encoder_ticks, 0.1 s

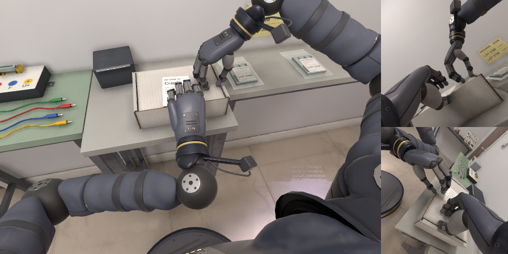R joints 70 66 -54 109 110 -79 -37, 457 -244 87, 0 -1 -100, 21 98 0, 18, tips 15 30 124, 21 64 125, 4 64 125, -13 64 122, -27 66 110. L joints 53 -2 -92 118 -43 -96 72, 421 -166 91, 82 -26 -50, -48 16 -86, 25, tips 15 -25 125, 21 -66 125, 4 -66 126, -12 -66 121, -27 -68 109. Torso joints 520. Base. Head -24 53. Camera 117 -30 423, 55 -24 -80, -40 -92 0
2847,2804,1430,3288,3302,1145,1630,18,15,30,124,21,64,125,4,64,125,-13,64,122,-27,66,110,2648,2025,1005,3395,1562,960,2869,25,15,-25,125,21,-66,125,4,-66,126,-12,-66,121,-27,-68,109,520,0,0,2048,1779,2655

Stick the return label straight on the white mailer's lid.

2844,2805,1429,3287,3302,1147,1628,19,15,30,125,22,64,126,4,64,126,-13,64,122,-27,66,110,2654,2023,1017,3398,1571,961,2860,12,15,-29,125,21,-66,125,4,-66,126,-12,-66,121,-28,-68,110,520,0,0,2048,1779,2655
